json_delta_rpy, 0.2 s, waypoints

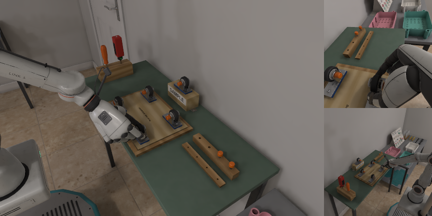R 558 -129 64, 63 13 -77, -1 -98 -18, 26, tips 21 34 176, 22 99 178, 9 64 89, -14 61 79, -31 59 72. Base. Camera 321 -718 665, 39 68 -62, 85 -52 -3

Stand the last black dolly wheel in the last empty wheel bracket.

{"arm": {"position": {"x": 0.4, "y": 0.2, "z": 1.6}, "grip": 0.20, "thumb": {"thumb_x": 0.0, "thumb_y": -0.8, "thumb_z": 0.0}, "index": {"index_x": 0.0, "index_y": 1.0, "index_z": 0.0}, "middle": {"middle_x": 0.0, "middle_y": 0.0, "middle_z": -0.1}, "ring": {"ring_x": -0.2, "ring_y": 0.4, "ring_z": -0.3}, "little": {"little_x": 0.7, "little_y": -0.3, "little_z": 0.5}}, "base": {"forward": 0.2, "left": 0.0, "turn_left": 0.0}}
